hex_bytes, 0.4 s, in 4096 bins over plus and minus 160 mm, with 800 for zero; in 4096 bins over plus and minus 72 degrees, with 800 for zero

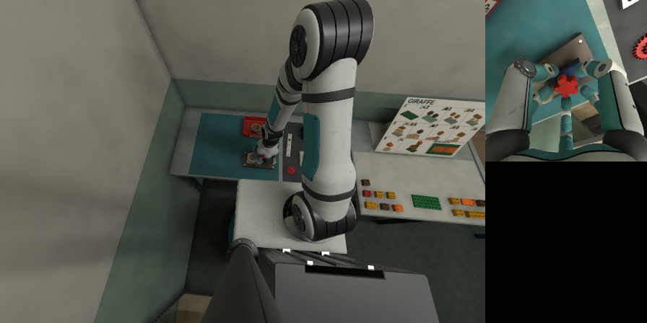R 117 844 369, 0 100 0, -4 0 -100, 47, tips 0 -31 146, 31 -10 146, 19 26 146, -19 26 147, -30 -10 147. Base. Camera 1689, 0 93 37, 100 0 0

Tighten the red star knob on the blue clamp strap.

8038017FB7FD7F5809BA580082780E7DB80980E7DF7D880D81F7D57FF8318147FF800800800
